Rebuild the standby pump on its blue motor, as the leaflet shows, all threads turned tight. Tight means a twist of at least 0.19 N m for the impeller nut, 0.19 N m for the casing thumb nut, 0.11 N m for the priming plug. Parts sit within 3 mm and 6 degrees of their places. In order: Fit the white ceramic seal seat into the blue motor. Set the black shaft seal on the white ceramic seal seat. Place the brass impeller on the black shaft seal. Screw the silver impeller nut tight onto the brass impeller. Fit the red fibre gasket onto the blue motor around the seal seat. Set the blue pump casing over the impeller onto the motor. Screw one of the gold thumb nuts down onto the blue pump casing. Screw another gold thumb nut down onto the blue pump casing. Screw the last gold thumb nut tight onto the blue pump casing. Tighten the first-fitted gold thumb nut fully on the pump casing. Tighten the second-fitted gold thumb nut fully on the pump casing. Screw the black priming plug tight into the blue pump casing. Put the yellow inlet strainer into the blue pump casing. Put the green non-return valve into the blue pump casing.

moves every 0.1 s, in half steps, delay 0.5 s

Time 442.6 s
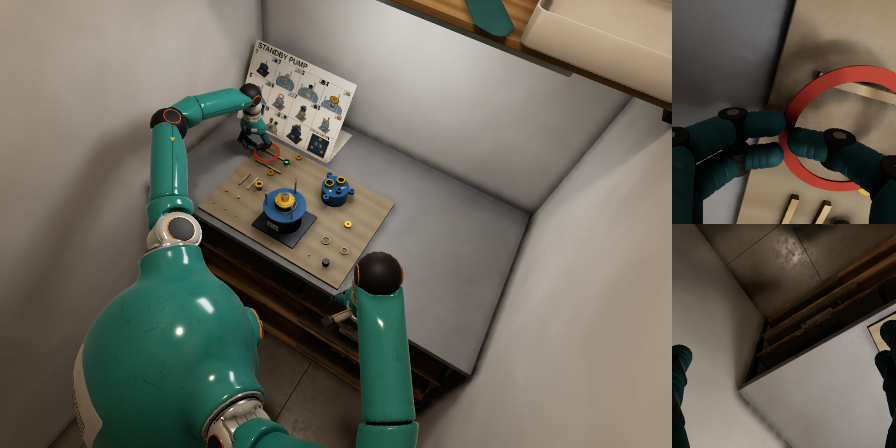C555 R532697323500600501451499587126t500425646i512574647m488574647e532662253 L457776519501600500595499469001t500511629i512492631m488493631e411702462

hold
hold
L500500500
hold
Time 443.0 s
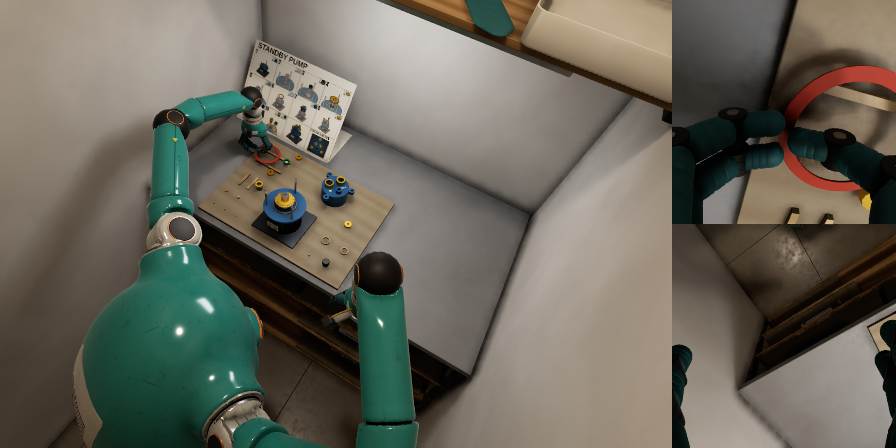C555 R532697323500600501451499587126t500425646i512574647m488574647e532662253 L458781520501600500595499469001t500511629i512492631m488493631e412704463

Lt500498499m500502499
Lt500499500i500501500m500501500
Lt500501500i500499500m500499500
Lt500502500i500497500m500497500
Lt500504500i500496500m500496500
Lt500506500i500493500m500493500
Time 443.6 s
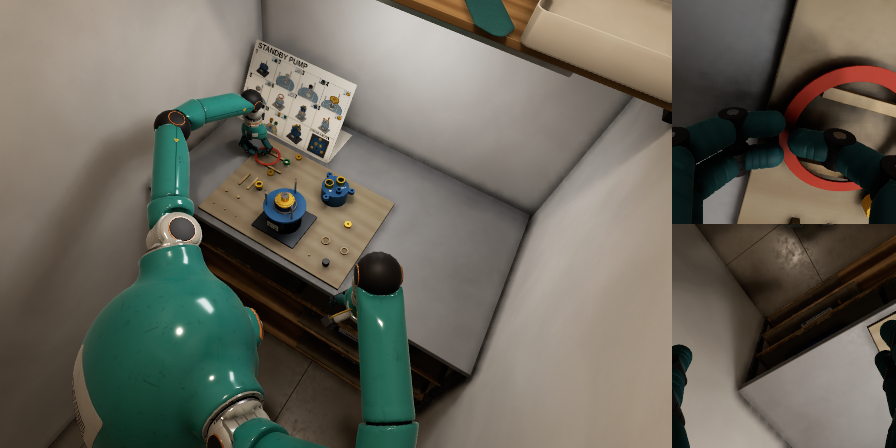C555 R532697323500600501451499587126t500425646i512574647m488574647e532662253 L458782520501600500595499469001t500511629i512492631m488493631e412704463

Lt500507500i500491500m500490500
Li500492500
hold
hold
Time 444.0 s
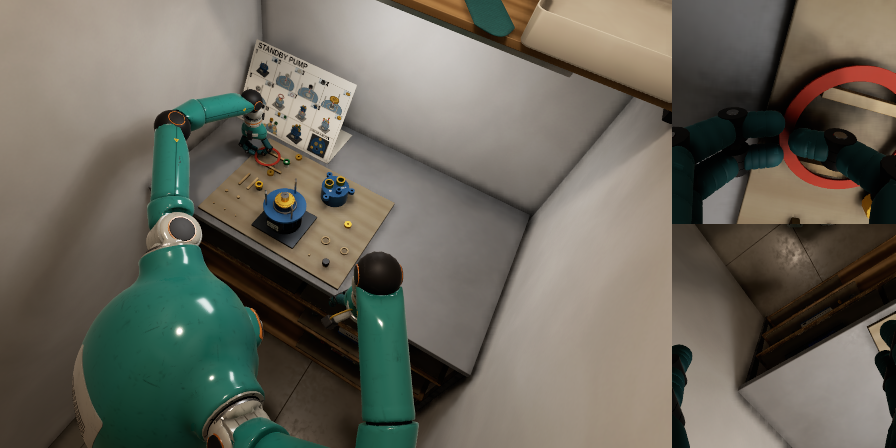C555 R532697323500600501451499587126t500425646i512574647m488574647e532662253 L458782520501600500595499469004t500512630i512491631m488491631e412704463

hold
hold
L500498500
L500490500
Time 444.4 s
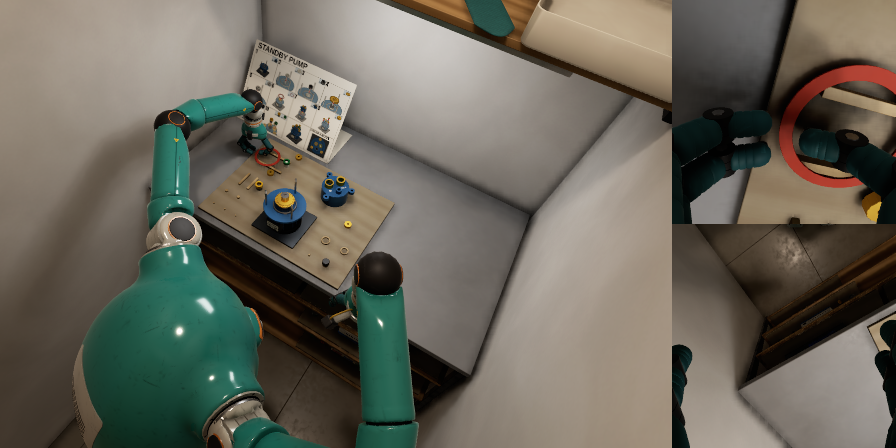C555 R532697323500600501451499587126t500425646i512574647m488574647e532662253 L458782520501600500595499469020t500519630i512482631m488482631e412704463

L500480500
L500474500
L500472500
L500480500
hold
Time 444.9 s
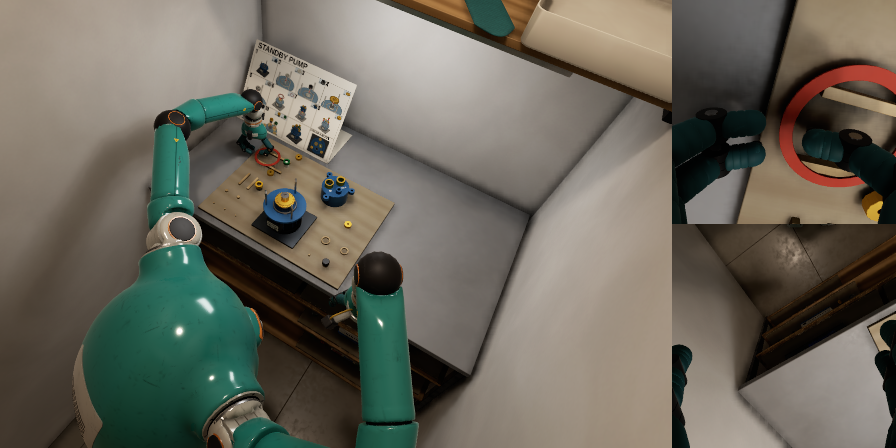C555 R532697323500600501451499587126t500425646i512574647m488574647e532662253 L458782520501600500595499469022t500520630i512481631m488481631e412704463

hold
hold
Lt500502502i500498502m500498502
Lt500513512i500487511m500487511
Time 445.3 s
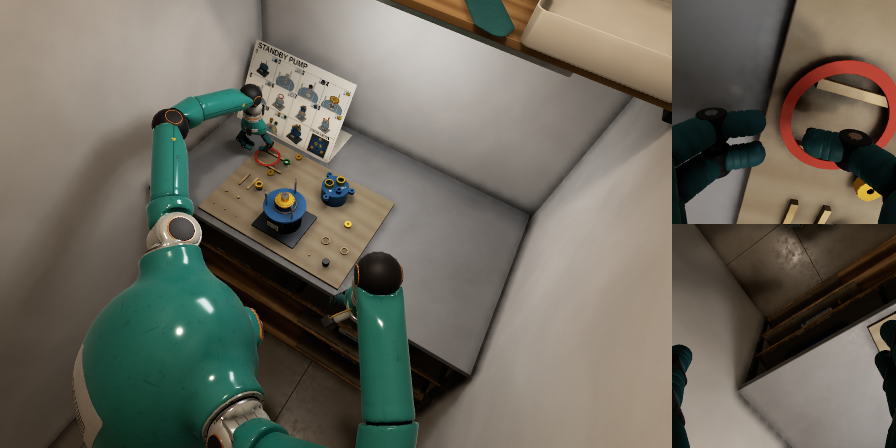C555 R532697323500600501451499587126t500425646i512574647m488574647e532662253 L458776520501600500595499469022t500520630i512481631m488481631e411703462

Lt500530517i500467517m500467517
Lt500547513i500457514m500458514
Li500462506m500463506
Lt500523500i500478500m500478500
Lt500512498i500487498m500486498
hold
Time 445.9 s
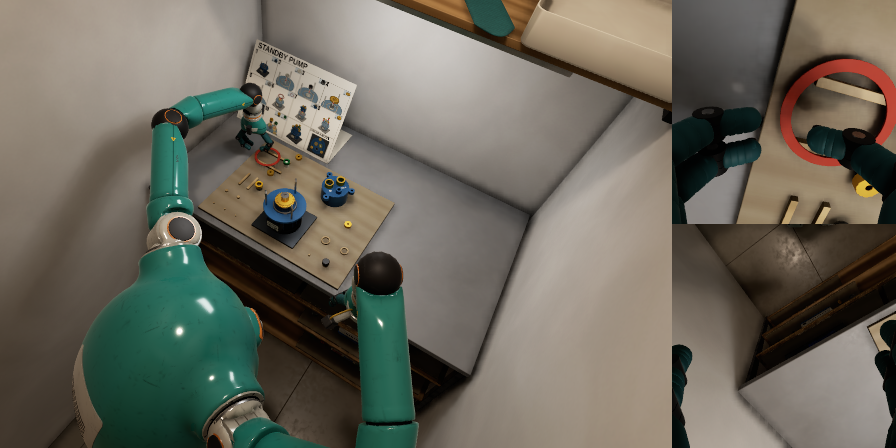C555 R532697323500600501451499587126t500425646i512574647m488574647e532662253 L458776520501600500595499469048t500533641i512468642m488468642e411703462

hold
L511492496500462500500t500496499i500503499m500503499
L521486493499424502500t500488500i500511500m500512500
L526482493497410500500t500488500i500511500
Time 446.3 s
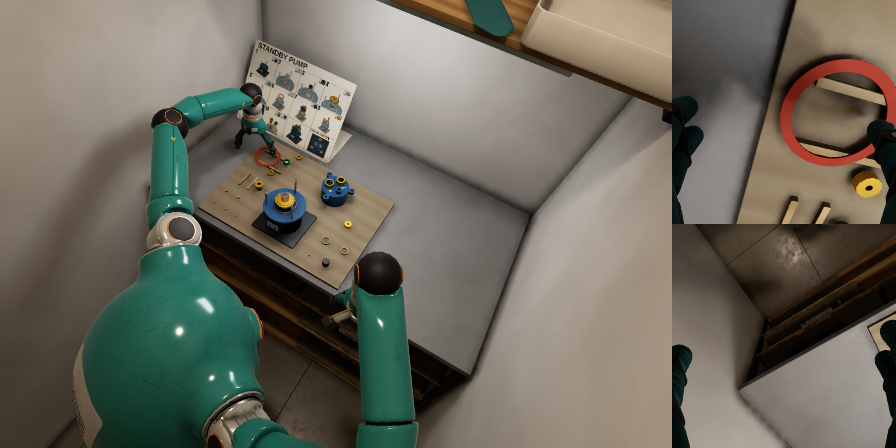C555 R532697323500600501451499587126t500425646i512574647m488574647e532662253 L458776520501600500595499469124t500572646i512430648m488430648e411703462

L525482494497408500500t500494500i500501500m500501500
L525482494499408502500t500498501i500501501m500500501
L523482493497408503500t500503500i500502500m500503500e519494502
L525480492497408503500t500499499i500503499m500504499e519494502
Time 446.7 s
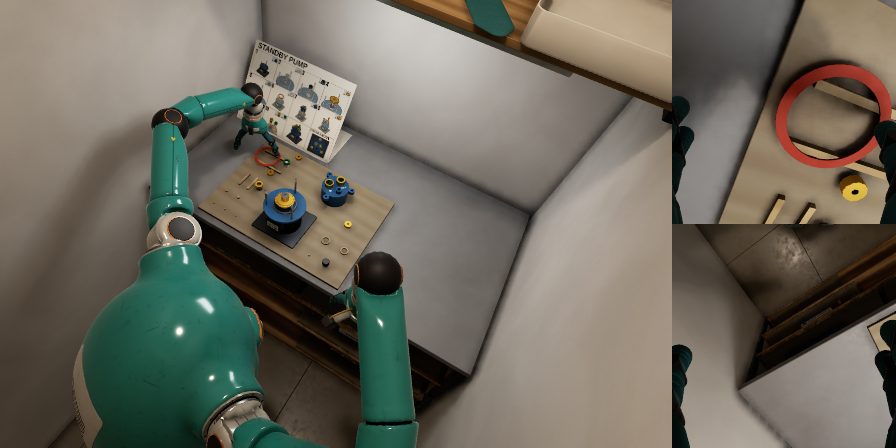C555 R532697323500600501451499587126t500425646i512574647m488574647e532662253 L460775519501600500600499496121t500570646i512432647m488431647e412703462

L523482493499414502500t500497499i500502499e516496503
L513492497499446502500t500497499i500499499m500498499e510498500
L506496499500480500500t500497501i500502501m500502501
Lt500499500i500502500m500502500
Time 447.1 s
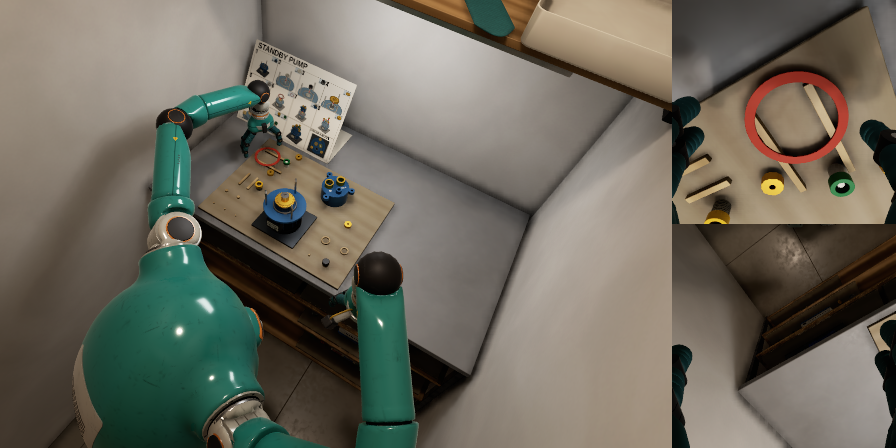C555 R532697323500600501451499587126t500425646i512574647m488574647e532662253 L465771518500600499580500560111t500564646i512436648m488436647e415702463

Lt500499501m500504501
Lt500498500i500503500m500504500
Lt500500501i500499501m500500501
Lt500506501i500494501m500494501
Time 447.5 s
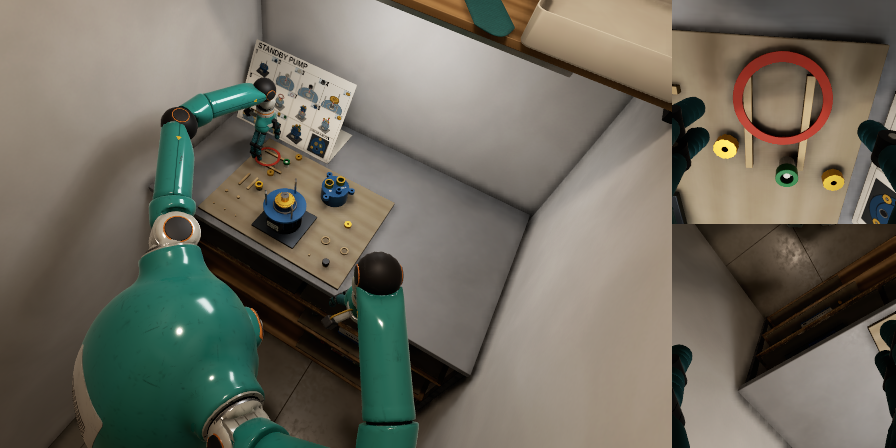C555 R532697323500600501451499587126t500425646i512574647m488574647e532662253 L468769517500600499549501587106t500561645i512438647m488438646e417702463

Lt500509501i500489500m500488500
Lt500510500i500488499m500487499
Lt500510498i500493499m500491499
Li500496499
Lt500503499
Lt500502500
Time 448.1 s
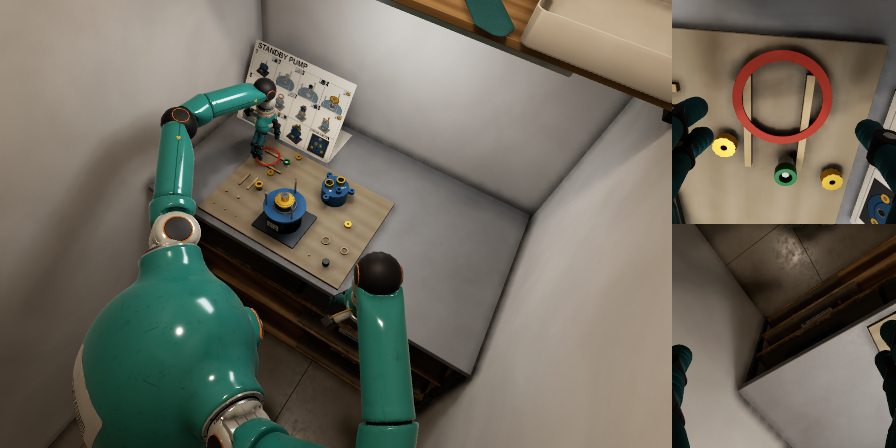C555 R532697323500600501451499587126t500425646i512574647m488574647e532662253 L469769517500600499549501587109t500563647i512437648m488438648e417701463

L497500500500502500500t500495500i500504500m500504500
L494502501500518500500t500487500i500512500m500512500
L490504502500536500500t500488500i500512500
L489504504500544500500t500490500i500511500m500511500
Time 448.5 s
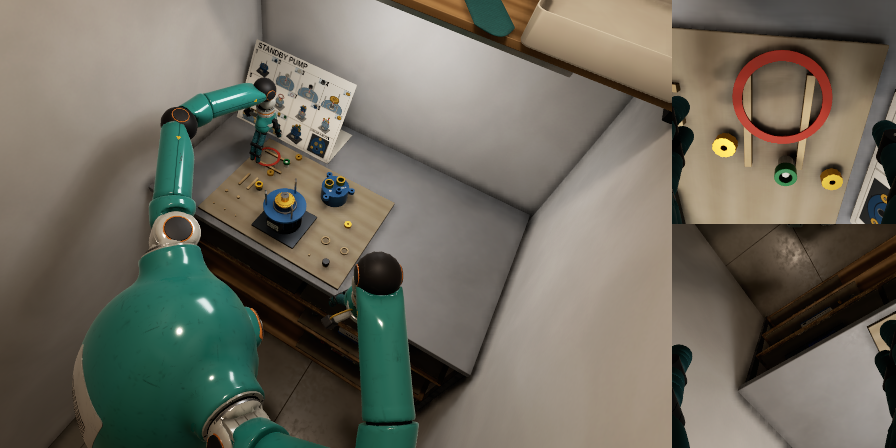C555 R532697323500600501451499587126t500425646i512574647m488574647e532662253 L469769517500600499549501587126t500574645i512427647m488426647e417701463

L486502504500546500500t500493500i500511500m500511500
L486502504501546498500i500512500m500511500
L487504503501546498500t500495500i500512500m500511500
L489504504500546500500t500494500i500512497m500511499
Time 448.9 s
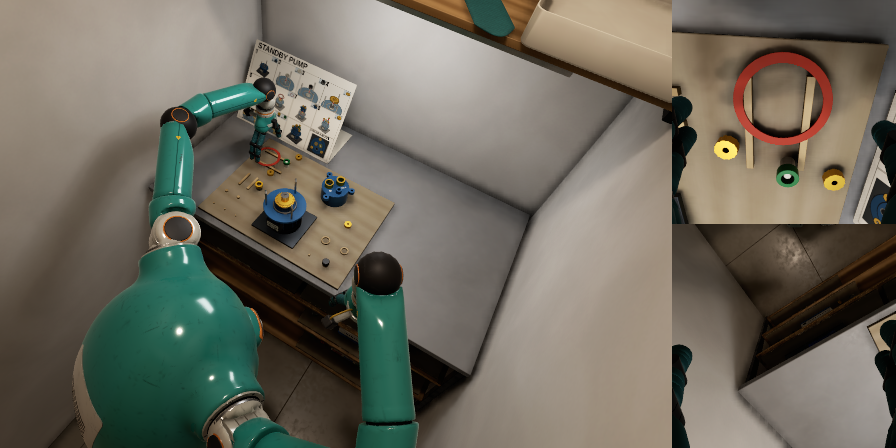C555 R532697323500600501451499587126t500425646i512574647m488574647e532662253 L468769517500600499557501582114t500566646i512435647m488434647e416702463

L489504504500546500500t500493500i500512492m500511495
L489504504501544498500t500492500i500513487m500512490
L487502503501544498500t500491498i500512487m500513485
L487502503500544500500t500491494i500510491m500511488
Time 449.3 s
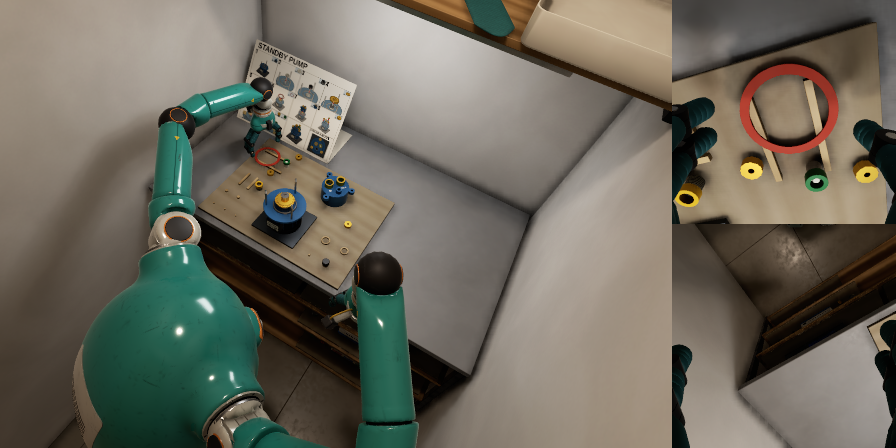C555 R532697323500600501451499587126t500425646i512574647m488574647e532662253 L465769518500600499581500558092t500557646i512448647m488447647e415702463

L487502503500546500500t500491491i500510496m500510493
L487504503500546500500t500490488i500509499m500510498
L486504504503544500500t500488489i500505500m500511500
L489504504503544500500t500490492i500505500m500505500
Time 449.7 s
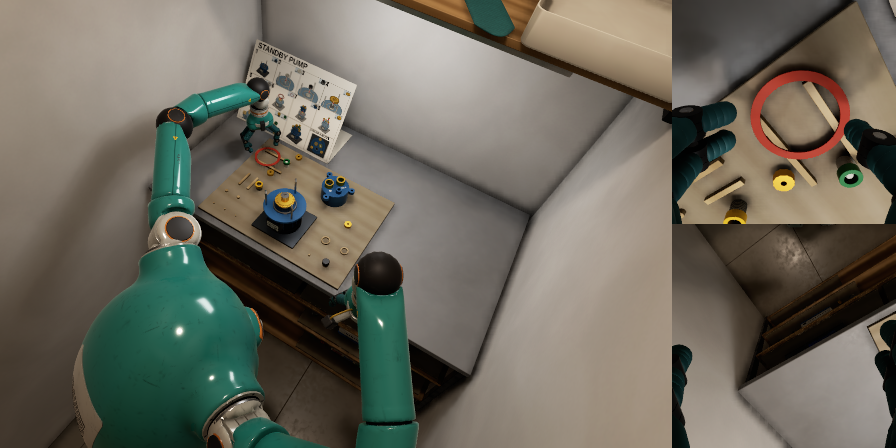C555 R532697323500600501451499587126t500425646i512574647m488574647e532662253 L463770518500600500595500532072t500551646i512463639m488460642e414702462

L489502504500542500500t500493496i500505500m500505500
L493502502500528500500t500495499
Lt500495500
Lt500493501
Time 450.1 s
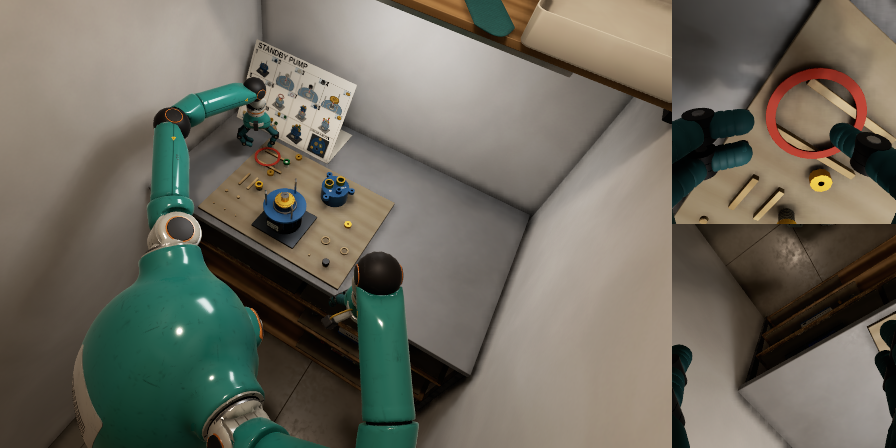C555 R532697323500600501451499587126t500425646i512574647m488574647e532662253 L460771519500600499600500494043t500536635i512477631m488475631e412702462

Lt500494500
L500504500t500495500
L498522499t500499499i500502499m500502499
L498540499t500499500i500500499m500500499
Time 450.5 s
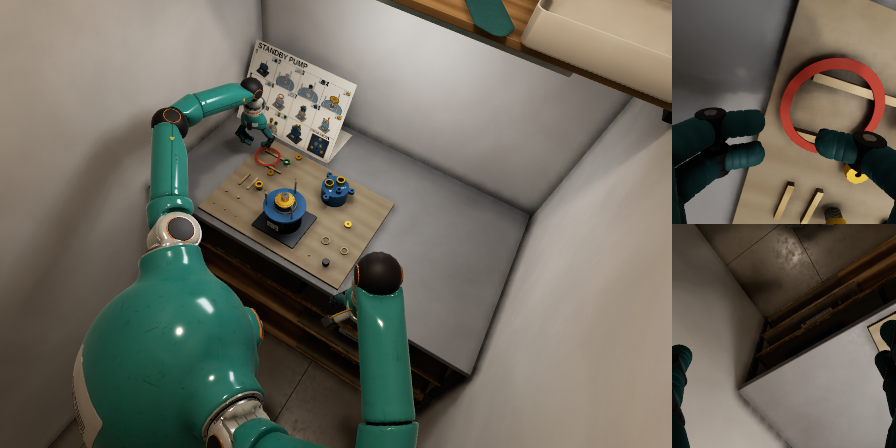C555 R532697323500600501451499587126t500425646i512574647m488574647e532662253 L458771520500600500595500470028t500527629i512481631m488481631e411702462

L500546500t500499500i500499500m500499500
L500540500i500499500m500499500
L500532500
L501524498
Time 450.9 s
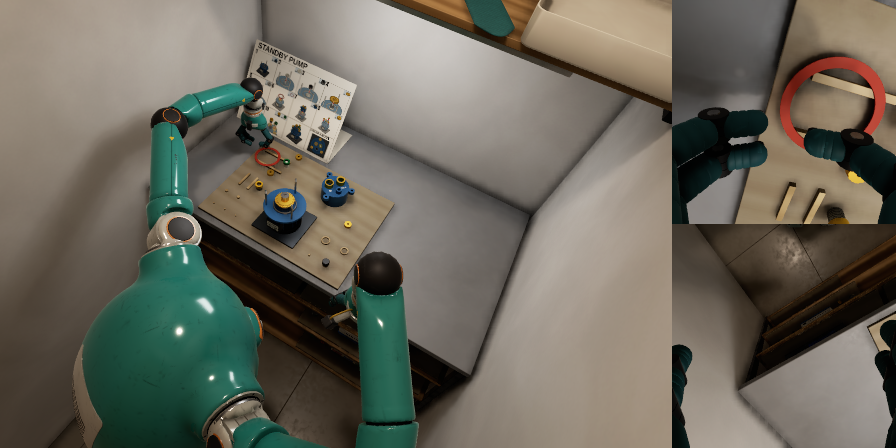C555 R532697323500600501451499587126t500425646i512574647m488574647e532662253 L458772520500600500595500470021t500520630i512482631m488482631e411702462

hold
L500504500
hold
Lt500495500i500505500m500505500
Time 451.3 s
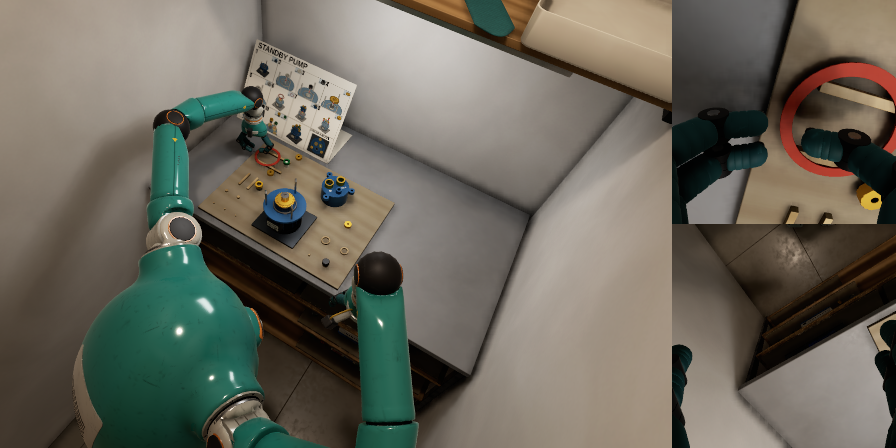C555 R532697323500600501451499587126t500425646i512574647m488574647e532662253 L458781520500600500595500470020t500519630i512482630m488482630e412705463

hold
Lt500495500
Lt500497500i500505500m500505500
Lt500497500i500505500m500505500
Lt500497500
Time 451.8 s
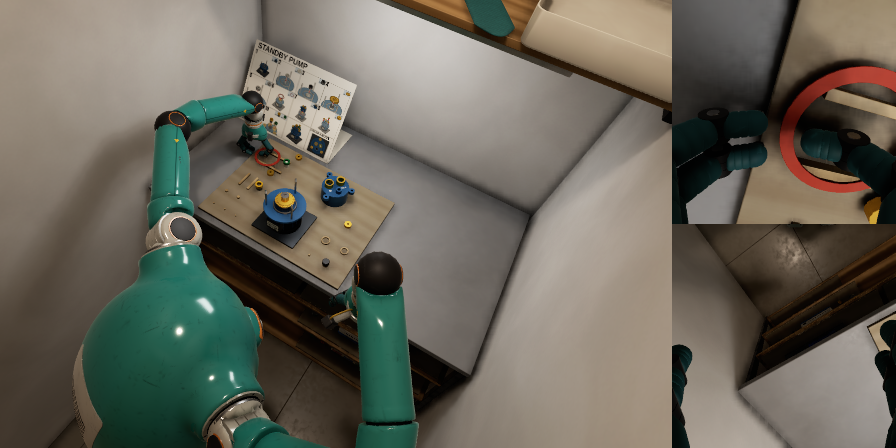C555 R532697323500600501451499587126t500425646i512574647m488574647e532662253 L458784519500600500595500470020t500519630i512482630m488482630e412705463

Lt500496500i500505500m500505500
Lt500496499i500505500m500505500
Lt500498499i500505500m500505500
Lt500499499i500501499m500501499
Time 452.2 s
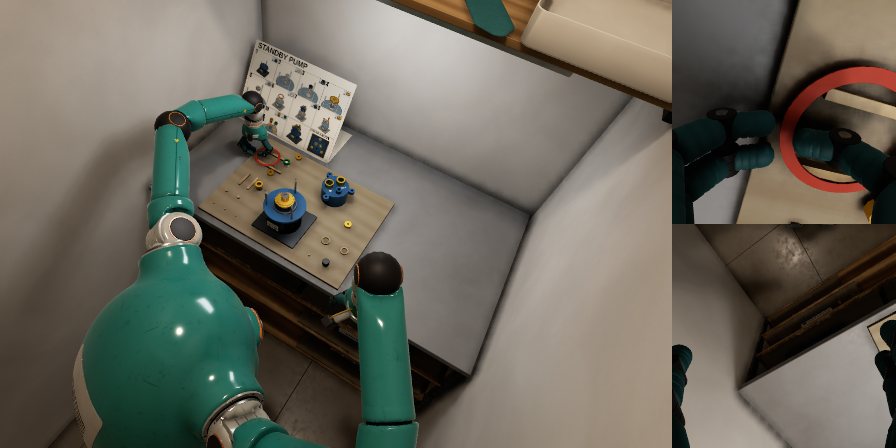C555 R532697323500600501451499587126t500425646i512574647m488574647e532662253 L458784519500600500595500470008t500514630i512488630m488488630e412705463

Lt500498498i500502497m500502498
hold
L500496500t500496498i500504498m500503498
L500488500
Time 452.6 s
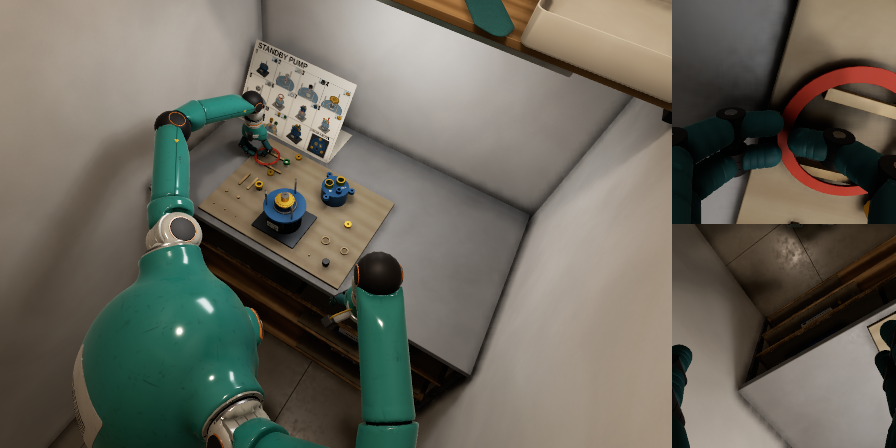C555 R532697323500600501451499587126t500425646i512574647m488574647e532662253 L458784519500600500595500470001t500511630i512492632m488492631e412705463

L500478500
L500468500
L498470499
L498484499
